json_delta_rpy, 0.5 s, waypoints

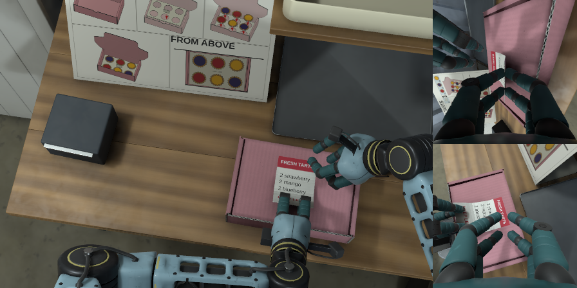R 559 -40 127, 12 56 -82, 98 -21 -1, 8, tips 18 -12 132, 19 12 131, -19 12 131, -19 -12 131. L 470 -1 105, 77 4 -64, -64 -3 -77, 0, tips 19 6 130, 19 -6 130, -19 -6 130, -19 6 129. Base. Camera 168 51 1255, 32 9 -94, 23 -97 -2

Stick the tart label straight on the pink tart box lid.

{"right": {"position": {"x": 0.4, "y": 51.4, "z": -36.3}, "rotation": {"roll": -0.1, "pitch": -0.4, "yaw": -0.2}, "grip": 0.07, "index": {"index_x": 0.0, "index_y": -0.4, "index_z": -0.4}, "middle": {"middle_x": 0.0, "middle_y": 0.1, "middle_z": -0.4}, "ring": {"ring_x": 0.0, "ring_y": 0.1, "ring_z": 0.0}}, "left": {"position": {"x": -1.0, "y": -0.1, "z": -2.3}, "rotation": {"roll": -0.1, "pitch": 0.3, "yaw": -0.1}, "grip": 0.01, "thumb": {"thumb_x": 0.5, "thumb_y": -3.3, "thumb_z": -1.4}, "index": {"index_x": 0.0, "index_y": 5.7, "index_z": -2.6}, "middle": {"middle_x": 0.0, "middle_y": 5.5, "middle_z": -2.2}, "ring": {"ring_x": 0.0, "ring_y": -6.5, "ring_z": -3.1}}, "base": {"forward": -0.1, "left": -0.1, "turn_left": 0.0}}
